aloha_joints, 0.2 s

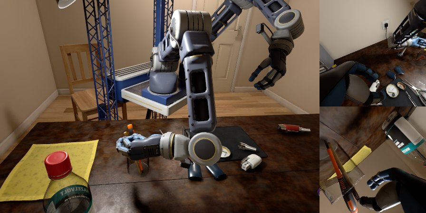R joints 42 59 -2 84 118 -96 -125, 403 -558 130, -96 27 -13, -25 -96 -12, 26, tips 13 19 105, 20 58 105, 5 59 105, -9 34 54. L joints 8 34 47 94 16 41 -14, 620 -199 263, -50 -28 -82, -68 71 18, 30, tips 12 -18 105, 20 -60 106, 5 -60 105, -9 -34 55. Torso joints 477. Camera 724 -838 452, -54 71 -45, 78 62 3
[0.146, 0.595, 0.816, 1.640, 0.285, 0.712, -0.251, 0.37, 0.012, -0.018, 0.105, 0.020, -0.060, 0.106, 0.005, -0.060, 0.105, -0.009, -0.034, 0.055, 0.725, 1.024, -0.027, 1.467, 2.053, -1.673, -2.178, 0.33, 0.013, 0.019, 0.105, 0.020, 0.058, 0.105, 0.005, 0.059, 0.105, -0.009, 0.034, 0.054, 0.477]

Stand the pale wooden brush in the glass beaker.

[0.146, 0.595, 0.816, 1.640, 0.285, 0.712, -0.251, 0.37, 0.012, -0.018, 0.105, 0.020, -0.060, 0.106, 0.005, -0.060, 0.105, -0.009, -0.034, 0.055, 0.721, 1.030, -0.026, 1.439, 2.054, -1.687, -2.196, 0.32, 0.013, 0.020, 0.105, 0.020, 0.058, 0.105, 0.006, 0.058, 0.105, -0.009, 0.034, 0.055, 0.477]
